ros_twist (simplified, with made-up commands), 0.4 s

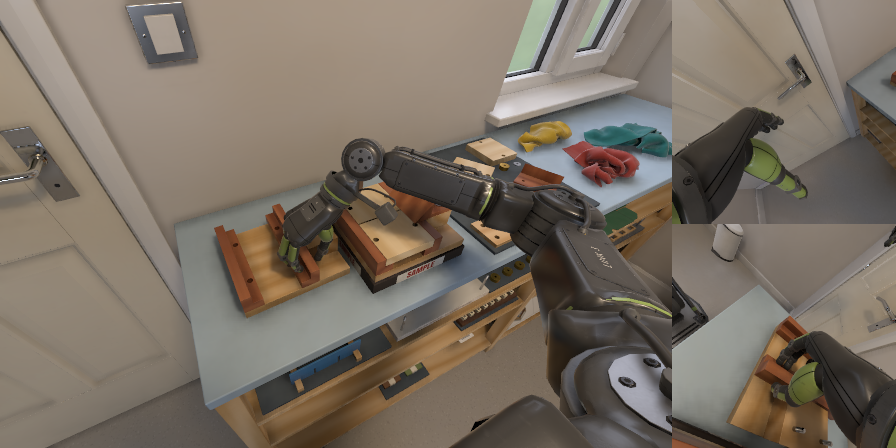R 460 -160 59, 9 4 -100, -3 100 4, 28, tips 15 25 124, 24 68 125, 6 68 126, -10 41 66, -22 39 59. L 479 330 317, 0 0 -100, -100 0 0, 96, tips 15 12 123, 21 -106 124, 4 -106 125, -13 -107 122, -28 -104 102. Base. Camera 96 -37 513, 65 -33 -69, -45 -89 0

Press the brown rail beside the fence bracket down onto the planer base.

right_twist: {linear: {x: -0.001, y: 0.000, z: 0.023}, angular: {x: 0.00, y: 0.00, z: 0.00}}
right_gripper: {position: 0.028}
right_thumb: {thumb_x: 0.000, thumb_y: 0.000, thumb_z: 0.000}
right_index: {index_x: -0.001, index_y: 0.003, index_z: 0.000}
right_middle: {middle_x: 0.000, middle_y: 0.000, middle_z: 0.000}
right_ring: {ring_x: 0.000, ring_y: -0.001, ring_z: 0.002}
right_little: {little_x: 0.000, little_y: 0.000, little_z: 0.000}
left_twist: {linear: {x: 0.000, y: 0.000, z: 0.000}, angular: {x: 0.00, y: 0.00, z: 0.00}}
left_gripper: {position: 0.096}
left_thumb: {thumb_x: 0.000, thumb_y: 0.000, thumb_z: 0.000}
left_index: {index_x: 0.000, index_y: 0.000, index_z: 0.000}
left_middle: {middle_x: 0.000, middle_y: 0.000, middle_z: 0.000}
left_ring: {ring_x: 0.000, ring_y: 0.000, ring_z: 0.000}
left_little: {little_x: 0.000, little_y: 0.000, little_z: 0.000}
cmd_vel: {linear: {x: 0.000, y: 0.000}, angular: {z: 0.000}}
